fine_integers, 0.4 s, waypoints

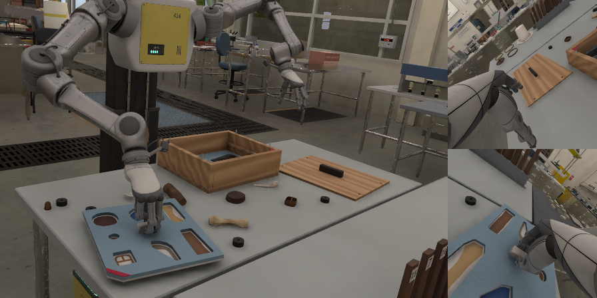R 720 -422 46, 0 0 -100, 97 -23 0, 12, tips 16 37 134, 25 65 135, 7 65 135, -11 45 62. L 378 483 214, 0 0 -100, -100 0 0, 104, tips 9 10 133, 25 -112 135, 6 -113 135, -11 -113 131. Base. Camera 1464 -913 529, -69 66 -30, 66 74 10
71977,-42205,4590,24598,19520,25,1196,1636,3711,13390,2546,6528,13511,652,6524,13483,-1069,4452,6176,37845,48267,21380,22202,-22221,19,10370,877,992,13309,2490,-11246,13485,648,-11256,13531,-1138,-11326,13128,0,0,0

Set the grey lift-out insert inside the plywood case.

70138,-39240,11530,23453,20867,28,0,1734,5801,12596,2361,5492,13139,652,5423,12982,-1071,4699,6017,37791,48300,21383,22203,-22224,38,10370,877,991,13309,2492,-11246,13485,648,-11257,13531,-1139,-11326,13128,13,8,-4
